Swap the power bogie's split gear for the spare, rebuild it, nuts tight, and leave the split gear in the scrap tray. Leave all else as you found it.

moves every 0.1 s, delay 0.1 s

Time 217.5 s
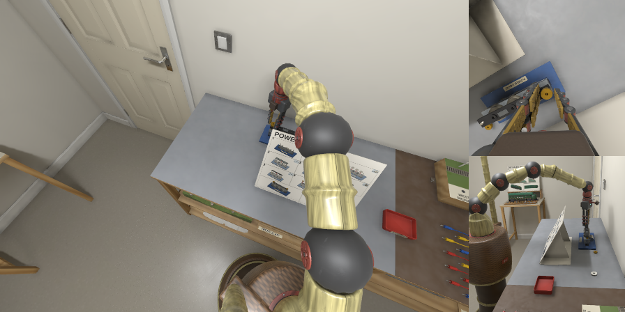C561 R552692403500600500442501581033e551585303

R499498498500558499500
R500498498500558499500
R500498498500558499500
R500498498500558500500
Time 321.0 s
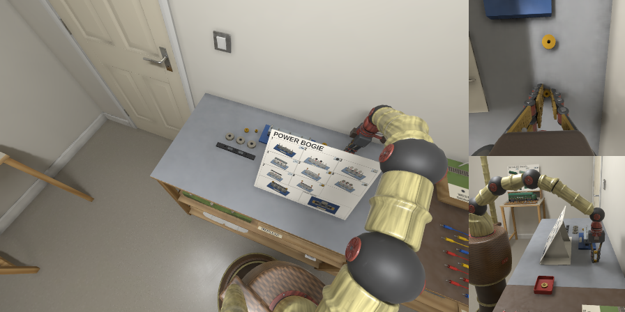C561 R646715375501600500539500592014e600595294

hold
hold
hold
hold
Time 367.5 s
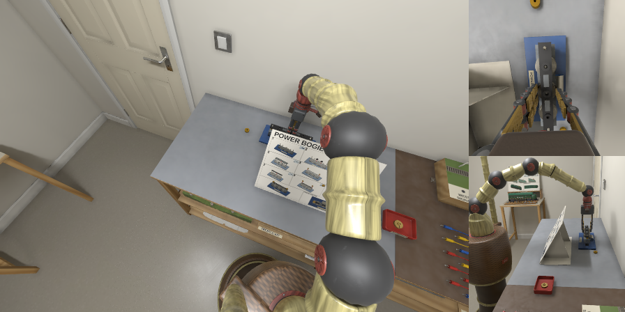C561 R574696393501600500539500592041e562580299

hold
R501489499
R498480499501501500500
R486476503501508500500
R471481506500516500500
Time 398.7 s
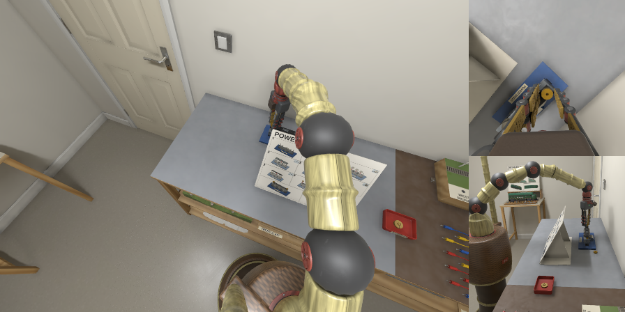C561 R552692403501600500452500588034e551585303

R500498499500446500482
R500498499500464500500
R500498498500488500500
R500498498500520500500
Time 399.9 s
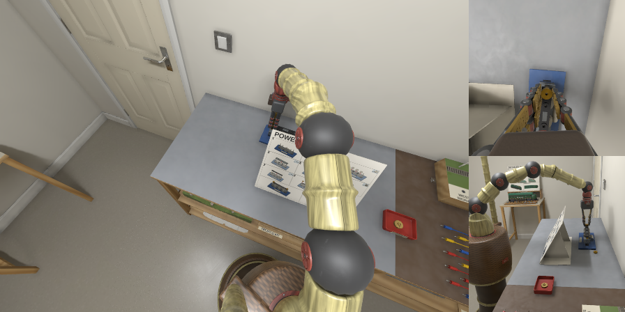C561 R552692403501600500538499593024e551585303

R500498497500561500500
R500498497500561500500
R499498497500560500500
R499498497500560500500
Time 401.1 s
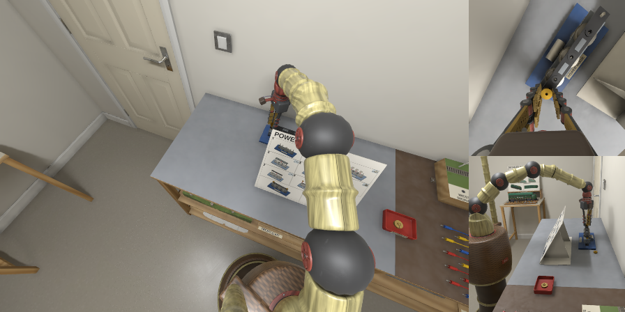C561 R552693403500600500512500401024e551585303

R499498498500561500500
R499498498500561500500
R500498498500558500500
R500498498500543500500
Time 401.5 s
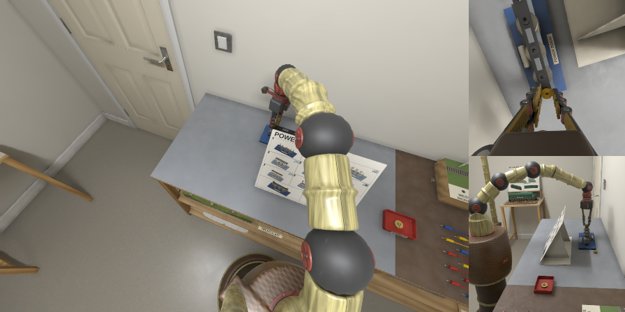C561 R552693403501600500441501419024e551585303

R500498497500526500500
R500498497500514500500
R500498498500509500500
R500498498500507500500
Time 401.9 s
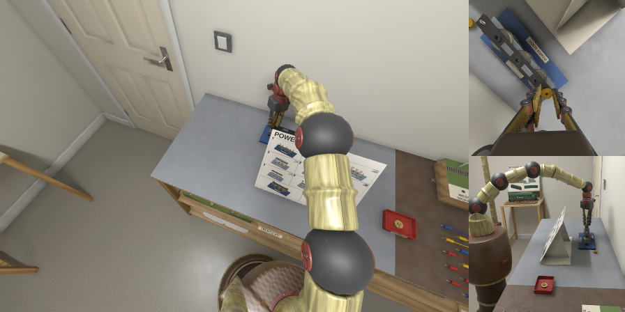C561 R552693403501600500411501454024e551585303

R500498498500507500500
R500498497500507500500
R500498497500506500500
R500498497500504501500
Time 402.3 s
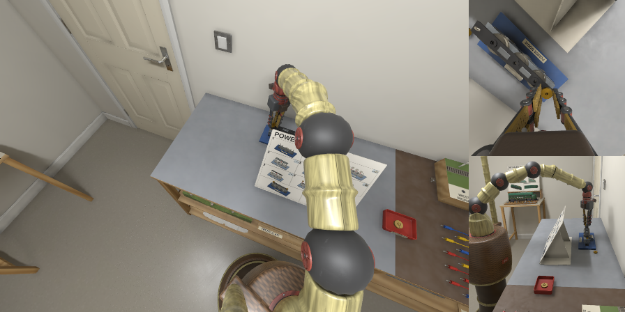C561 R552693403501600500408501462024e551585303

hold
R500498498500501500490
hold
hold
hold
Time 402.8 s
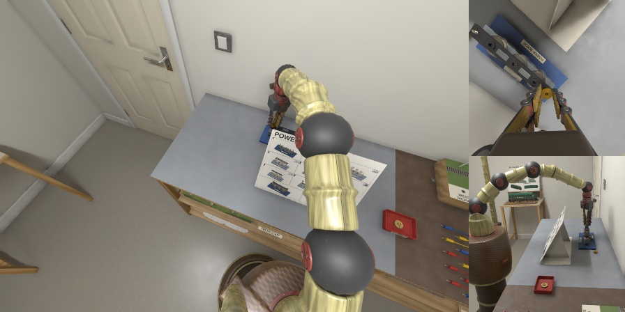C561 R552693403500600500407500464024e551585303

hold
hold
R500498498500500500510
hold
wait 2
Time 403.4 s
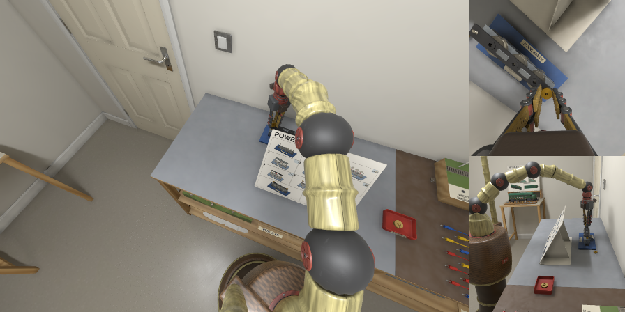C561 R552693403500600500407500464023e551585303

hold
hold
hold
hold
R500498498500476500500
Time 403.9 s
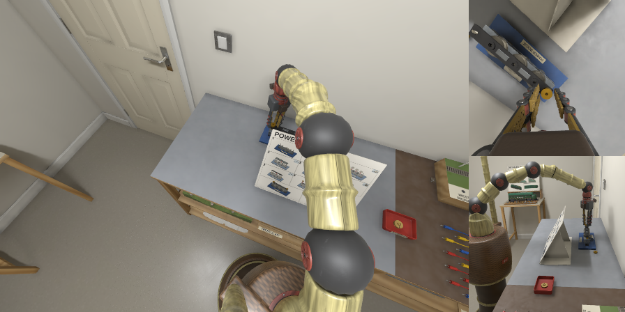C561 R552693403500600500407500464034e551585303

R500497498500452500500
R500497498500442500500
R500497498500441500500
R500498498500441500500
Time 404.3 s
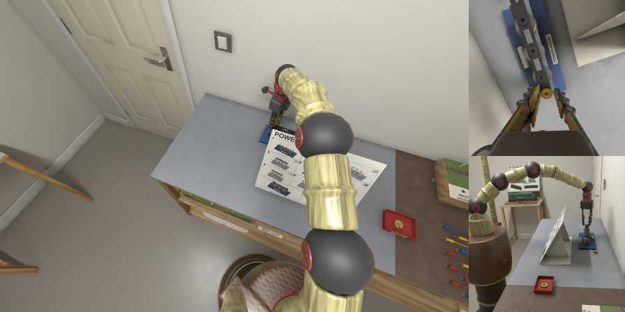C561 R552693403501600500447500415034e551585303

R500498498500441501500
R500498498500441501500
R500498498501444500482
R500498498501463500500
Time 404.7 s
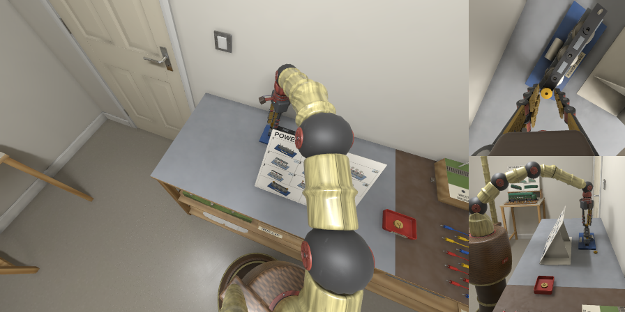C561 R552693403500600500530500405034e551585303

R500498498500487500500
R500497499500517500500
R500498499500540500500
R500498498500550500500
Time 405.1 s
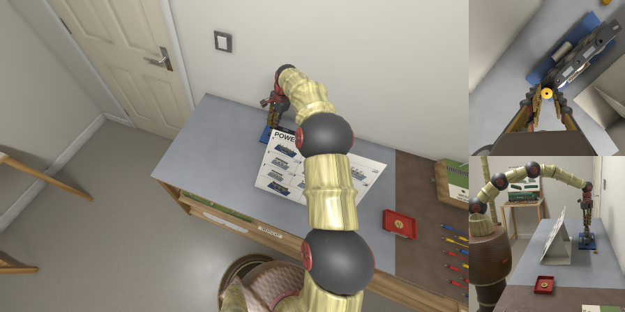C561 R552693403500600500542500409025e551585303

R500498498500552500500
R499498498500552500500
R499498498500553500500
R500498498500553500500
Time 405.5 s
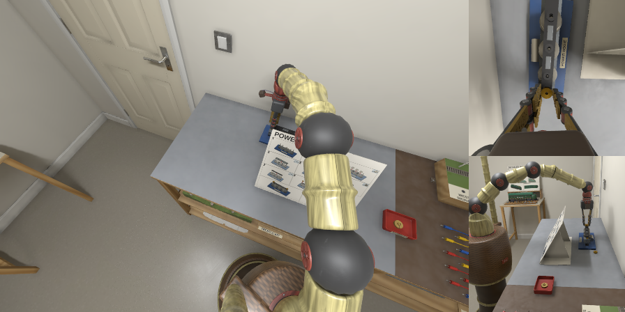C561 R552693403501600500462500408025e551585303

R500498498500550500500
R500498497500538500500
R500498497500524500500
R500498498500513500500
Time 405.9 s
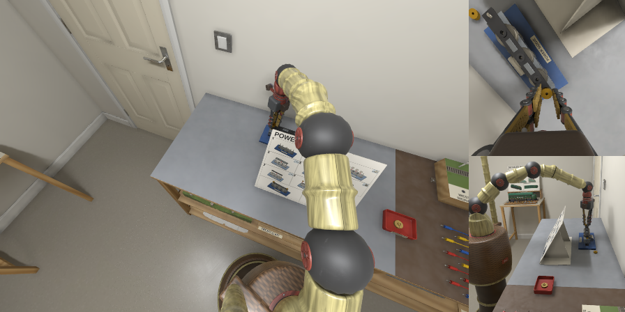C561 R552693403500600500415500447024e551585303

R500498498500509500500
R500498498500507500500
R500498497500507500500
R500498497500507500500
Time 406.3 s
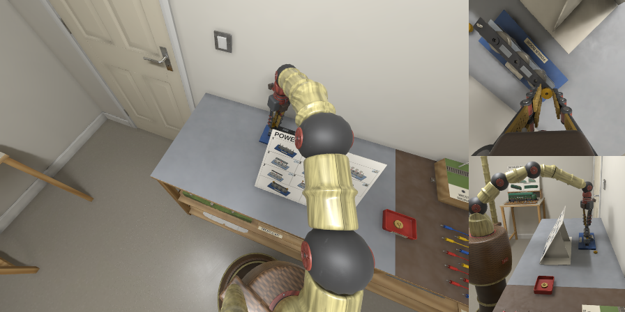C561 R552693403501600500410501457024e551585303

R500498497500507500500
hold
hold
R500498498500500500510
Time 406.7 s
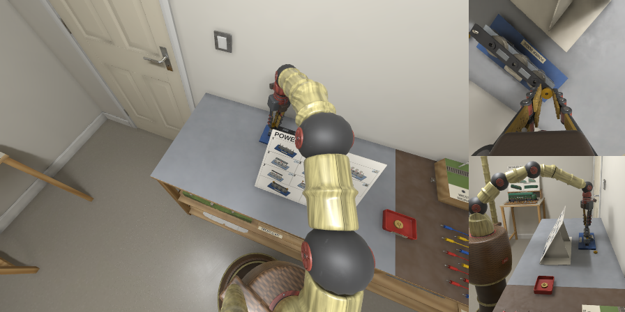C561 R552693403501600500407501464024e551585303

hold
hold
hold
hold
hold
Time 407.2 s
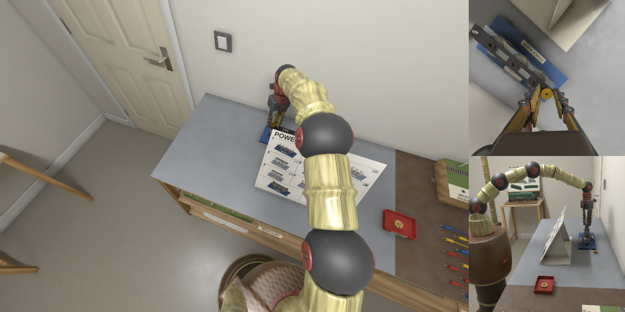C561 R552693403501600500407501464034e551585303

hold
hold
R500498498500477500500
R500497498500453500500
R500497498500441501500
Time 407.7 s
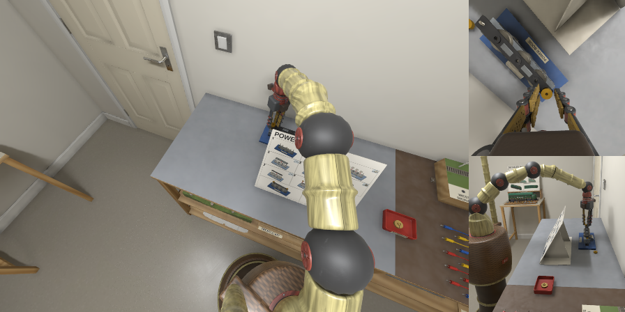C561 R552693403501600500412501453034e551585303

R500497498500441501500
R500498498500441500500
R500498498501441500500
R500498498501441500500
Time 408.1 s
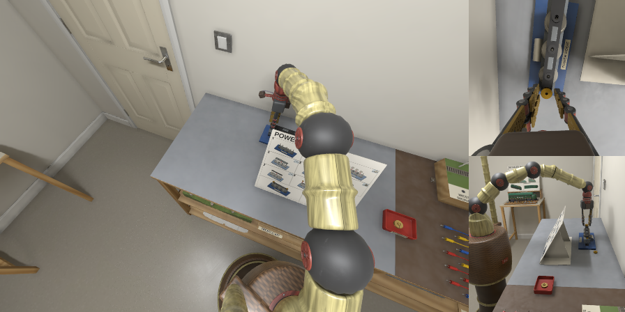C561 R552692403501600500488500401034e551585303

R500498498500444500482
R500498498500463500500
R500498499500487500500
R500498498500517500500
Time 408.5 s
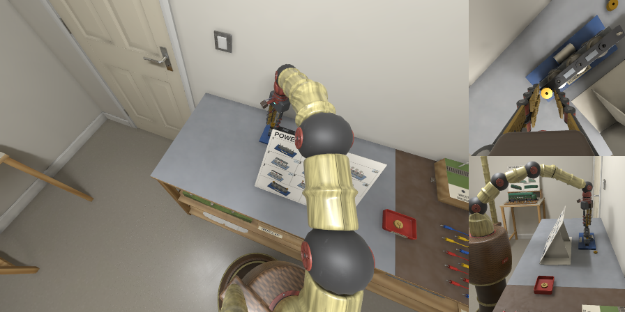C561 R552693403501600500549500413033e551585303

R500498498500539500500
R500498498500550500500
R500498498500552500500
R499498498500553500500
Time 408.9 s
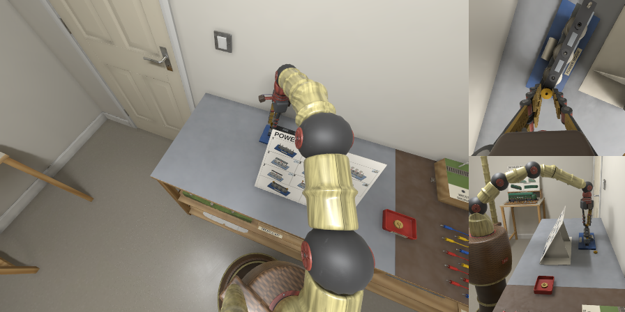C561 R552693403500600500507500400025e551585303

R500498498500553500500
R500498498500553500500
R500498498500550500500
R499498498500538500500
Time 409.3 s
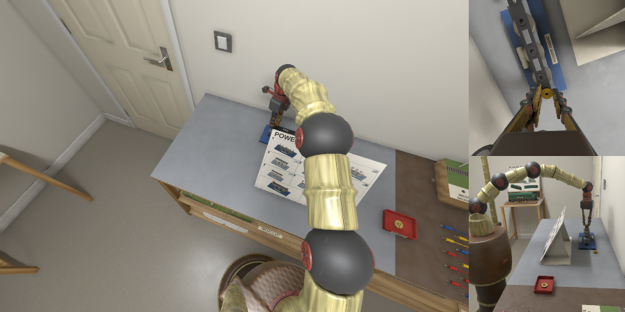C561 R552693403500600500437500422024e551585303

R500498497500524500500
R500498497500513500500
R500498498500509500500
R500498498500507500500
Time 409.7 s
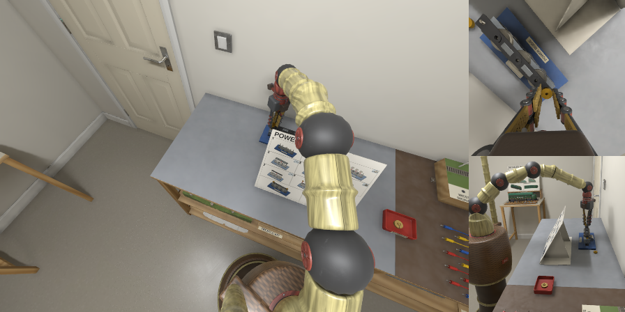C561 R552693403500600500411500453024e551585303

R500498498500507500500
R500498497500507500500
R500498497500506500500
R500498497500504500500
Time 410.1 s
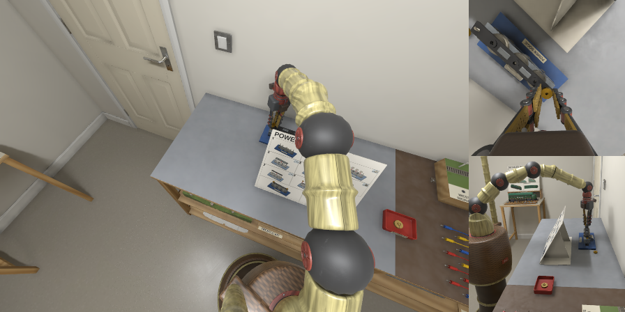C561 R552693403500600500408500461024e551585303

hold
hold
R500498498500500500510
hold
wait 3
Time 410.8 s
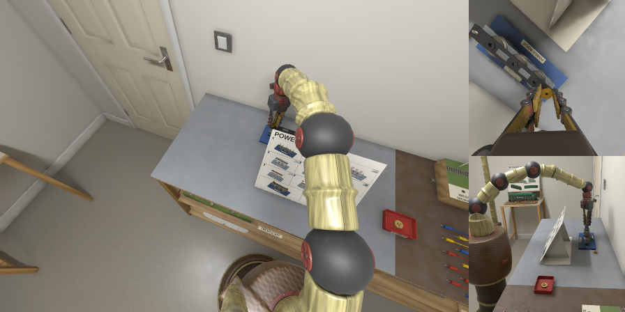C561 R552693403500600500407501464024e551585303

hold
R500497498
hold
Re499506508
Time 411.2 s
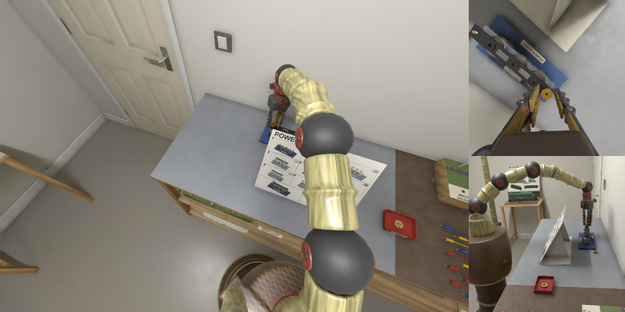C561 R552693403500600500407500464034e551585303

hold
hold
R500498498500477500500
R500498498500453500500
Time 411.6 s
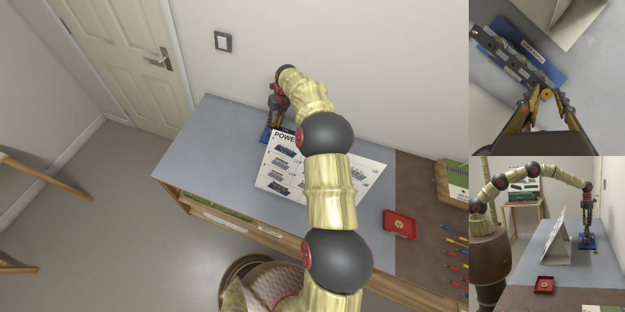C561 R552693403500600500408500461034e551585303

R500498498500443500500
R500498498500442500500
R500497498500442501500
R500497498500442501500
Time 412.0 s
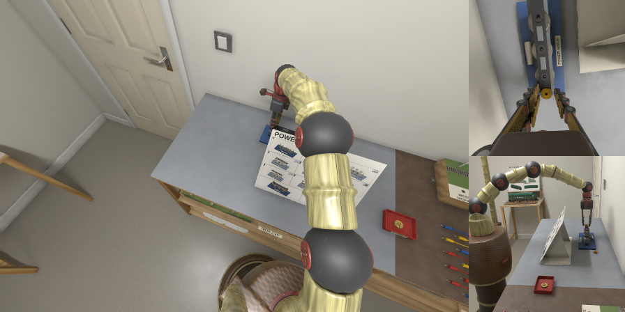C561 R552693403501600500456500410034e551585303

R500497499501442500500
R500498498501442500500
R500498498500442500500
R500498498500442500500
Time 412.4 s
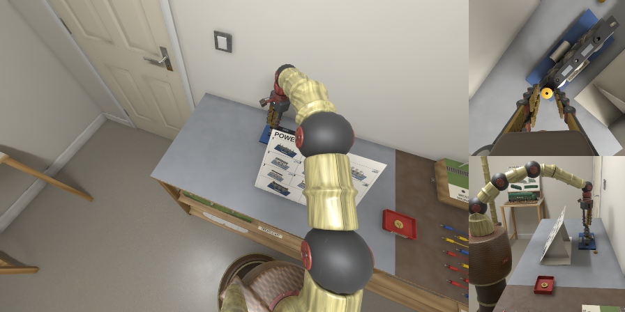C561 R552692403500600500547500412034e551585303

R500498499500442500500
R500498498500442500500
R500498498500442500500
R500497498500442500500
